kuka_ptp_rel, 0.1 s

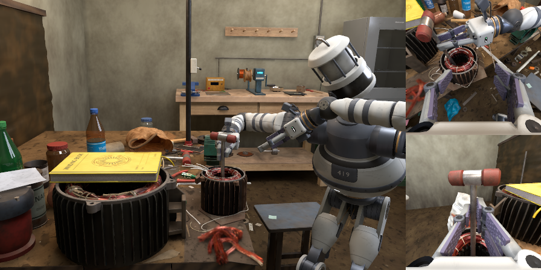R joints 140 107 65 136 88 8 -4, 443 -278 211, 86 51 -9, 51 -86 0, 11. L joints 141 16 91 114 -87 -39 -152, 334 -177 236, 14 -78 -61, -98 -17 0, 84. Torso joints 350. Camera 1278 365 532, -73 -64 -24, -66 75 1

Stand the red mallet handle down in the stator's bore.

R: PTP_REL {A1 0.03, A2 0.11, A3 0.08, A4 0.14, A5 -0.15, A6 0.09, A7 0.15}
R: GRIP(39.6)
L: PTP_REL {A1 0.09, A2 0.05, A3 0.03, A4 0.15, A5 -0.07, A6 0.00, A7 0.16}
